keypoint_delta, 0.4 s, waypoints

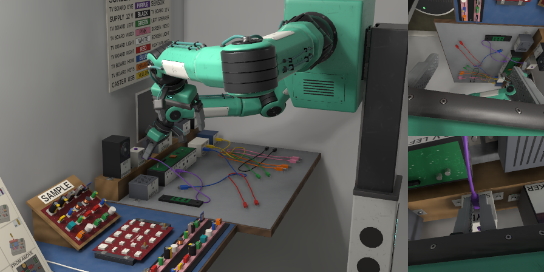R -198 688 2043, -45 88 17, -36 0 -93, 11. L -55 414 1520, 16 86 48, -88 -9 46, 110. Base. Camera 803, 0 29 96, 100 -1 0

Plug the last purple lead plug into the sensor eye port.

R489500505494500491501500511 L499500501501500499501500500 B500500500
